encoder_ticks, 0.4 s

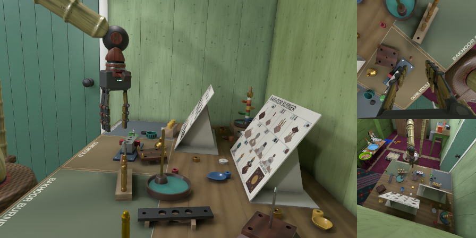R joints -18 -9 17 111 0 61 -113, 430 136 158, 0 0 -100, -75 -66 0, 54. Torso joints 36. Base. Camera 658 -678 374, -2 97 -22, 100 3 6
1839,1950,2237,3315,2053,2738,759,54,36,0,0,2048

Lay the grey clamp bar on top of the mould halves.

1927,1939,2234,3318,2048,2749,882,54,36,0,0,2048
